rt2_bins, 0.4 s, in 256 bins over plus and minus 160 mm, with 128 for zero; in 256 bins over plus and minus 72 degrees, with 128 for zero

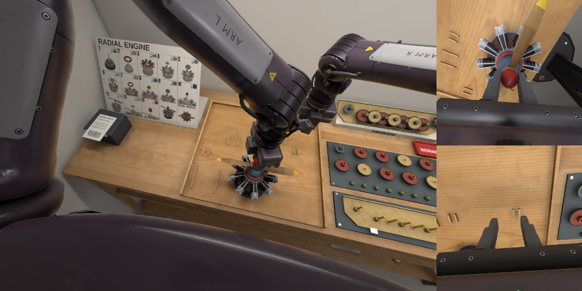R 577 -178 121, 0 0 -100, 1 -100 0, 37. L 390 -40 165, 0 0 -100, -94 -33 0, 27. Base. Head 13 58. Camera 124 14 649, 52 12 -85, 23 -97 0

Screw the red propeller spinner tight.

0 128 128 128 128 128 128 170 128 128 127 128 128 52 228 128 128 128 128 128
